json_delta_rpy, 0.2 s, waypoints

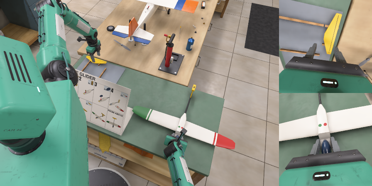R 572 190 21, 39 59 -70, 83 -56 0, 37. L 166 856 77, 0 0 -100, 56 83 0, 61. Base. Camera 275 -209 1065, 11 57 -81, 98 -19 0

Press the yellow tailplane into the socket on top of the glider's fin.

{"right": {"position": {"x": 0.3, "y": -0.1, "z": 0.4}, "rotation": {"roll": 0.2, "pitch": -0.1, "yaw": 0.0}, "grip": 0.23}, "left": {"position": {"x": -12.4, "y": 22.2, "z": -15.6}, "rotation": {"roll": 0.2, "pitch": 0.1, "yaw": -0.2}}}
